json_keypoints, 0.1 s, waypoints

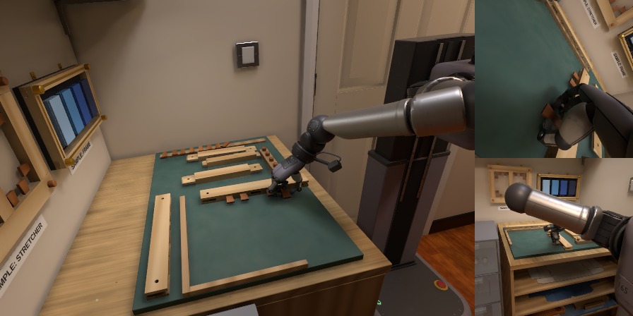R 70 -555 19, -9 6 -99, -5 -100 -5, 13, tips 14 21 90, 14 57 91, 5 37 63, -8 34 56. Base. Camera 620 -771 449, -87 15 -46, 21 98 -8
{"arm": {"points": [81.8, -561.7, 138.7, 71.3, -538.3, 20.3, 69.7, -571.3, 18.5], "thumb": [14.2, 21.3, 90.2], "index": [14.3, 57.5, 91.3], "middle": [5.2, 36.5, 62.6], "ring": [-8.4, 33.7, 55.7]}, "base": [0.0, 0.0, 0.000]}

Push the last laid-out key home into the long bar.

{"arm": {"points": [81.0, -561.4, 138.7, 70.7, -541.9, 20.0, 69.3, -568.1, 18.7], "thumb": [14.2, 26.3, 90.2], "index": [14.3, 52.5, 91.3], "middle": [5.2, 36.6, 60.8], "ring": [-8.4, 33.6, 55.4]}, "base": [0.2, -0.2, 0.000]}
